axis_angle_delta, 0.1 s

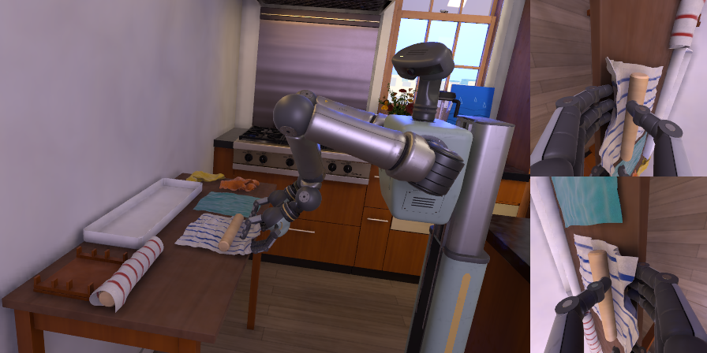R 525 -99 34, 71 -1 -70, -70 -1 -71, 20, tips 0 -20 145, 23 15 147, 0 18 147, -23 20 146. L 521 79 35, 72 -1 -69, 69 1 72, 16, tips 0 20 145, 23 -18 147, 0 -14 147, -23 -17 147. Base. Camera 355 1157 545, 12 -96 -27, -99 -14 8

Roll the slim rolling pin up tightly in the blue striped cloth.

right position: -0.2 0.0 -0.2; rotation: 0.47 0.88 -0.05 0.4; gripper: 1.1; thumb: 0.0 0.5 0.0; index: 0.0 -0.6 -0.1; middle: 0.0 -0.5 0.0; ring: 0.0 -0.4 0.0
left position: -0.2 0.0 -0.3; rotation: -0.24 0.97 0.05 0.5; gripper: 0.6; thumb: 0.0 -0.5 0.0; index: 0.0 0.5 0.0; middle: 0.0 0.6 -0.1; ring: 0.0 0.5 0.0
base: 0.0 0.0 0.0
